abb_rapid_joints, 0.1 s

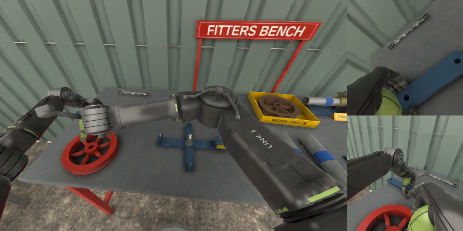R joints 93 -9 -93 84 -138 60 -69, 469 279 139, 7 55 -83, 98 11 16, 53, tips 15 0 125, 16 94 126, 6 43 74, -10 41 66, -22 39 59. L joints 72 37 -61 47 74 -56 -11, 691 341 15, 1 -1 -100, -96 26 -1, 38, tips 15 -22 124, 21 -75 125, 4 -74 126, -13 -74 122, -28 -71 109. Torso joints 378. Base. Head -7 42. Camera 108 -8 494, 74 -9 -67, -12 -99 0
T_ROB_R: MoveAbsJ [93.0,-9.3,-92.6,84.4,-138.3,60.4,-68.5], vmax, fine, tool0;
T_ROB_R: g_MoveTo 53.1;
T_ROB_R: Set_thumb [14.9,0.4,124.5];
T_ROB_R: Set_index [15.6,93.9,125.8];
T_ROB_R: Set_middle [6.3,43.1,73.9];
T_ROB_R: Set_ring [-9.7,40.5,65.8];
T_ROB_R: Set_little [-21.7,39.2,59.5];
T_ROB_L: MoveAbsJ [72.3,36.5,-61.2,46.6,74.4,-55.9,-11.2], vmax, fine, tool0;
T_ROB_L: g_MoveTo 38.0;
T_ROB_L: Set_thumb [15.5,-21.5,124.3];
T_ROB_L: Set_index [20.8,-74.7,125.2];
T_ROB_L: Set_middle [4.3,-74.4,125.5];
T_ROB_L: Set_ring [-12.7,-74.1,121.7];
T_ROB_L: Set_little [-27.9,-71.3,109.0];
Set_torso [377.9];
Set_base [0.0,0.0,0.0];
Set_head [-7.0,41.8];

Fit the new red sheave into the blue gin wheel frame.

T_ROB_R: MoveAbsJ [88.8,-11.4,-94.0,80.4,-141.1,55.3,-71.0], vmax, fine, tool0;
T_ROB_R: g_MoveTo 53.3;
T_ROB_R: Set_thumb [14.8,-0.1,124.7];
T_ROB_R: Set_index [15.5,93.8,125.8];
T_ROB_R: Set_middle [6.3,43.1,74.0];
T_ROB_R: Set_ring [-9.7,40.3,65.2];
T_ROB_R: Set_little [-21.5,39.2,59.6];
T_ROB_L: MoveAbsJ [72.0,36.4,-61.2,46.5,74.4,-55.4,-11.5], vmax, fine, tool0;
T_ROB_L: g_MoveTo 23.2;
T_ROB_L: Set_thumb [15.4,-55.0,113.2];
T_ROB_L: Set_index [20.7,-58.2,122.0];
T_ROB_L: Set_middle [4.3,-61.8,122.6];
T_ROB_L: Set_ring [-12.4,-68.0,120.3];
T_ROB_L: Set_little [-27.8,-71.1,109.0];
Set_torso [381.8];
Set_base [-0.1,0.0,0.0];
